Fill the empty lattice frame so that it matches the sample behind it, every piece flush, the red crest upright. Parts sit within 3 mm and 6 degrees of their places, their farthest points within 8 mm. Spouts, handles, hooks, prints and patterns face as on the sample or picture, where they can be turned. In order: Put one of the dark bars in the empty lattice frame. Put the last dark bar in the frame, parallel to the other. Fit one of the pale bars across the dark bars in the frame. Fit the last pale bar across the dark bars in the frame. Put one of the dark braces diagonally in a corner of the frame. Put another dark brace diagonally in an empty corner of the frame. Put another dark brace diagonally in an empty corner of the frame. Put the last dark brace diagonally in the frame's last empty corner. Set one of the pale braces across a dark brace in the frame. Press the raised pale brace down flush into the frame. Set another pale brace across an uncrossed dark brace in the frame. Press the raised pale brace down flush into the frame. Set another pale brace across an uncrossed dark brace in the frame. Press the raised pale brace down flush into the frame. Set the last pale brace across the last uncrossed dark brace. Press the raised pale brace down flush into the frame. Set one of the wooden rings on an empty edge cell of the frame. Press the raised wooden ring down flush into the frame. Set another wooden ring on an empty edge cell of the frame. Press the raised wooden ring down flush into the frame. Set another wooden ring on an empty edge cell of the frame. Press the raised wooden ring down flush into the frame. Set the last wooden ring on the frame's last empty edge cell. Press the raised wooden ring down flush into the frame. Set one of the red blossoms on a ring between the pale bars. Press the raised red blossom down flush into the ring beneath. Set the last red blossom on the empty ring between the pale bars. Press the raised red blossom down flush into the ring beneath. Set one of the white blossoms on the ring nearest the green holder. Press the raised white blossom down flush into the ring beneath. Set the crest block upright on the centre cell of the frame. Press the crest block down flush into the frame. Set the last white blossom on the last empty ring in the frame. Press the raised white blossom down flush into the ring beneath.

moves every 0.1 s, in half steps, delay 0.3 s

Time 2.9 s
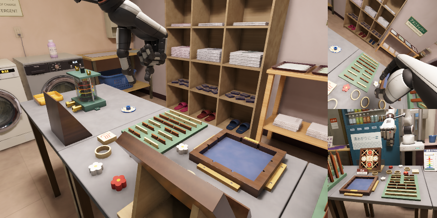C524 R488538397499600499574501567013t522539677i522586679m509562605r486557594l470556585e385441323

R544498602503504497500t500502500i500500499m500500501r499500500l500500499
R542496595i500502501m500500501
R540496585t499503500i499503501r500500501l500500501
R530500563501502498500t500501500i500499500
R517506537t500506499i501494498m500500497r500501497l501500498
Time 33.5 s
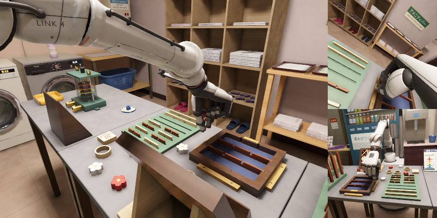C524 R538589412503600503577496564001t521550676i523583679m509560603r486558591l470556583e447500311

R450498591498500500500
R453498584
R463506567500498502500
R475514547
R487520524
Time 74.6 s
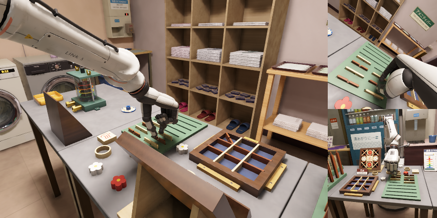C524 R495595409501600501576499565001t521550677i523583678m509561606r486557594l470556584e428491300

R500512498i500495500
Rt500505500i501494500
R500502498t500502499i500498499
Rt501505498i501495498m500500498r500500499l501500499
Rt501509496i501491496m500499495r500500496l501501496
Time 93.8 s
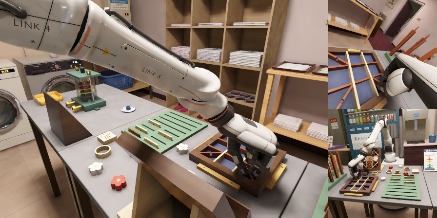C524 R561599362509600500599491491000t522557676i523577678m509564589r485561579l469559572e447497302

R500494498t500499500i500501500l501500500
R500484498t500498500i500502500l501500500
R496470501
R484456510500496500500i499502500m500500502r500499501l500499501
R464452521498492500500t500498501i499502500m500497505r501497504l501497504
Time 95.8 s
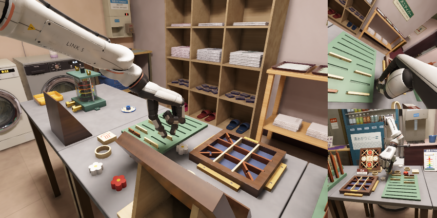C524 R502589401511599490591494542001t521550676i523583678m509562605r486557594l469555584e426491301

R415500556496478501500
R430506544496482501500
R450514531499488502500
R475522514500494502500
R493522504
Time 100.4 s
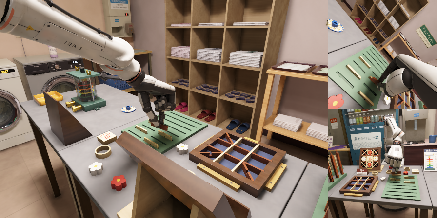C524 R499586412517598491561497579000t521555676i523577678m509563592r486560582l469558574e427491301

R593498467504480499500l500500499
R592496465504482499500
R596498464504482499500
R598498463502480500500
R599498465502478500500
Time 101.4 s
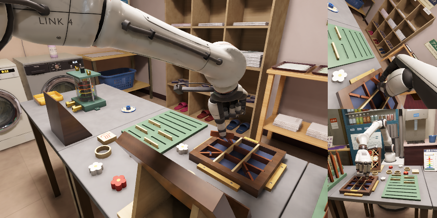C524 R555586393517598502525493597000t521556676i523578678m509564589r486561580l468559572e457501303

R587502468502482500500
R570510475502486500500
R547518482502492500500
R525522492502496500500
R507522496
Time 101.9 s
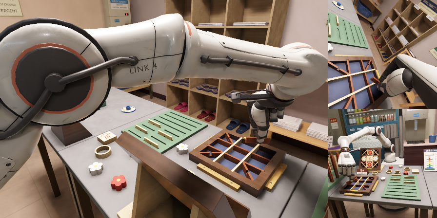C524 R578587385516598506509492599000t521556676i523578678m509564589r486561580l468559572e474515304

R500514498t501506498i501494498
Rt501503499i500497499m500500501l501500501
Rm500499503r500499502l502499502
R496498501m500499504r500499503l502499503
Rm500499504r500499503
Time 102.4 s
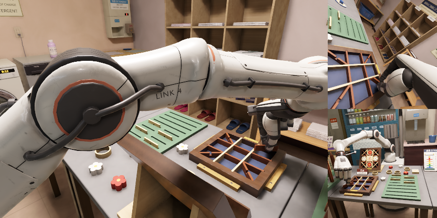C524 R583592384516598508506491599000t521555676i523578678m509564589r486561580l468559572e481523304

Rl500499502
hold
hold
hold
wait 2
R498498500
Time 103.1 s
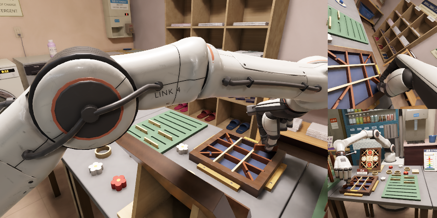C524 R583592384516598508507491599000t521555676i523578678m509563594r486560583l469557576e481522304

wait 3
R495502497506500501500
R495506495512500499500
R499506494508500500500m500500501r500500501
R500504498
hold
R500500498501500498500
R500500498501500496500
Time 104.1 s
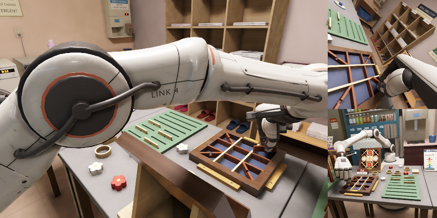C524 R582593384516598513506486599000t521555676i523578678m509563595r486559584l469557576e481521303

R498502499501500494500
R494504499501500494500
R494502499499500494500
hold
hold
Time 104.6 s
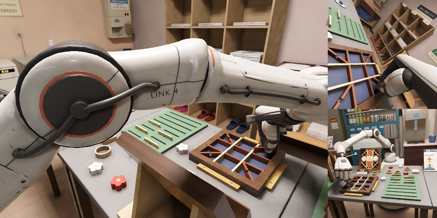C524 R583594384519597514506485599000t521555676i523578678m509563595r486560584l469557576e479519303

hold
R498500499
hold
hold
Rt501504499i501495499m500500499r500500499
Rt501505498i501494498m500500497r500500498l501501499
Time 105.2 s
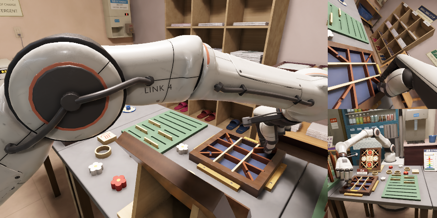C524 R582595384521597513506486599000t521556676i523578678m509563595r486560584l469557576e479519303

Rt502509498i502490497l501501498
R498506500t503517494i503482493m500500499l501501499
R498512499t504527489i505472488m500500499
R498518499t504528488i505471487m500501498r499501498l500501499
R498522499t504527489m500501497l500501498
R498524499r500501497
R498522499r500501498
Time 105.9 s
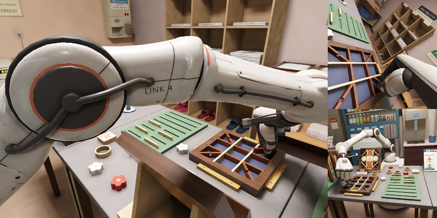C524 R582596384521597513506486599000t521557676i523577678m509563593r486560583l470558575e479519303

R498516499
hold
hold
hold
hold
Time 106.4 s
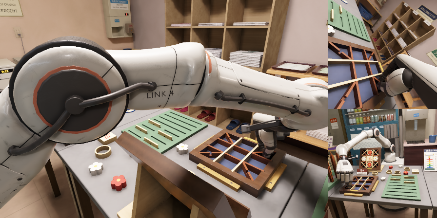C524 R582599384521597513506485599000t522558675i525577678m509564590r486561580l469559573e479519303

R498504499t503521492i503477490m500500499l500500499
R498498499t502514495i501484494
Rt500505498i500494498m499500500l501500500
R498496499t500499500i501500500m500500501l500500501
Ri501501500
R498492500t501499500i501502500
R498484500t501498500i500502500l501500500
R496474501
R486458503500504500500t500498500m500499501r500499502l501499501
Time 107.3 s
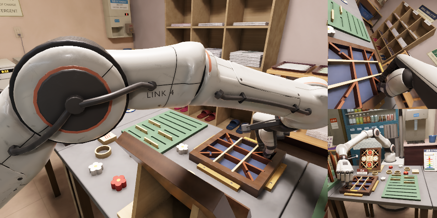C524 R582599383520597513506486599000t521555676i524579678m509564590r486561580l468559573e479519303

R472450511500508502500t500497500i499501500m500501505r500498506l501497504
R440460525499516504500t499497501i498502500m500498509r500498504l502496505
R415482533496522507500m500499506r500498508l501498507
R400494539496526507500m500496507r500499507
R400496539496528507500t500499500m499498505r500499507l501499504
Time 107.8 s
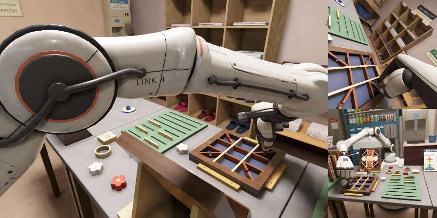C524 R579591385520597513509485599000t522553676i524581678m509564592r486560582l469558574e475515302

R398498539496528507500m499499505r500500503l501500502
R402496538496526507500r500500503l501500503
R402498538498526509500m500501502r500500502
R404498538498528509500m500501502
R404498538498528509500
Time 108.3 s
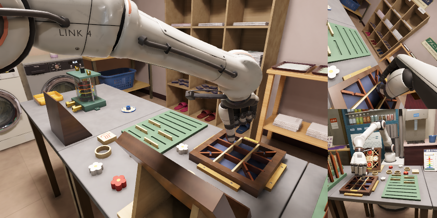C524 R554589395516599506533489594000t521550677i523583678m509560603r486558592l470555582e455501303

R406496538500526508500m500501501
R408496535500526510500
R408498535500526510500
R410500535500526508500
R414500534500524508500
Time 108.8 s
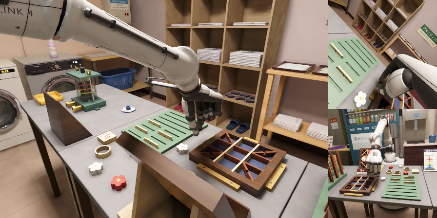C524 R526589406508600501559494581001t521550677i523583678m509562605r486558594l470555584e438494303

R432504525500520508500
R451512518501514506500
R473520509501508504500
R488522503
R498514499
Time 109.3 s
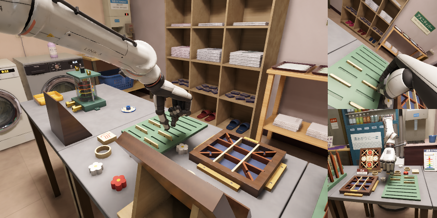C524 R505589414502600501574498567001t521550677i523583678m509562606r486558594l470555584e432493304

hold
hold
R500498498
hold
hold
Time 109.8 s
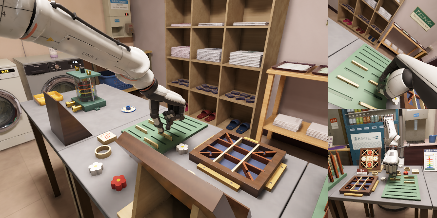C524 R501594416500600501576499565001t521550677i523583678m509562606r486558594l470555584e432493305

hold
hold
hold
R501498496
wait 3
R501504498
R501512498
R501518498
R500516498t500503500i500497500
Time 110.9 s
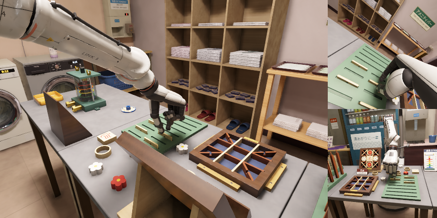C524 R502594415500600501576499565001t521550677i523583678m509562606r486558594l470555584e432493305

R500514498t500505500i500495500
R500512498t500505500i500495500
Rt500505500i501494500
Rt500501500i500498500
R499500496t501504498i501495498m500500499r500500499l500500499
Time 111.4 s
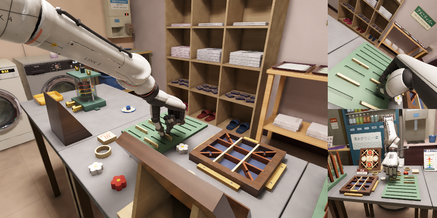C524 R502599416500600501576499565000t521554677i523579679m509562606r486558594l470555584e433494307

Rt501508497i502492497m500499495r500500496l500501497
R500500498t501510496i502490496l501501496
Rm500500495r500500496l501501496
Rm500500495r500500496l501501496
Rr500500496
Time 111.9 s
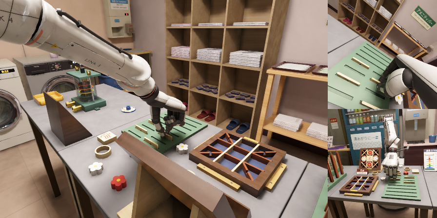C524 R502599415500600501576499565000t522555676i524577678m509561602r486558591l470556582e433494307

R500498498t501509498m500500496r500501496l500501497
R500488498m500500496r500501496l500501497
R501472498
R507448496500496500500t501510497m500500496r499501496l500501497
R517436496500492500500
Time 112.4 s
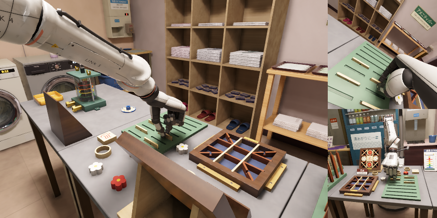C524 R502599415500600501576499565000t522555676i523577678m509562596r486558585l470557576e433494307

R541450492502484500500m500501497r499501497l500501498
R567472486502476500500
R579488485504472501500m500502498r500502498
R581492486504470501500
R579496485504470501500
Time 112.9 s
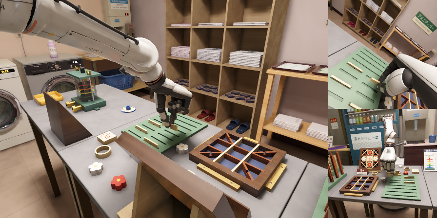C524 R510587414501600501568498573000t522555676i523577678m509563590r485559580l469559573e435493304

R583498484506470501500
R586500483506468501500
R590500482504466501500
R597500482504464501500
R595500483506466501500
